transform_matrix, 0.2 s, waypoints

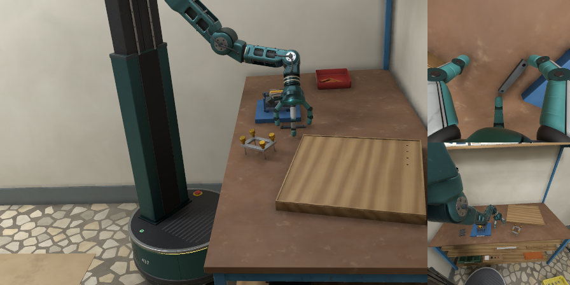R 557 124 25, 0 0 -100, -55 84 0, 117, tips 0 -66 152, 57 33 153, -58 34 152. Base. Camera 1497 -1322 774, -62 66 -42, 76 65 -10
matrix: -0.836 -0.549 -0.003 0.557 -0.549 0.836 0.000 0.124 0.003 0.002 -1.000 0.025; gripper: 0.117; thumb: 0.000 -0.066 0.152; index: 0.057 0.033 0.153; middle: -0.058 0.034 0.152
base: 0.000 0.000 0.000

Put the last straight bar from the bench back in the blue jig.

matrix: -0.836 -0.548 0.000 0.558 -0.548 0.836 0.001 0.124 0.000 0.001 -1.000 0.020; gripper: 0.118; thumb: 0.000 -0.067 0.152; index: 0.058 0.033 0.153; middle: -0.059 0.033 0.152
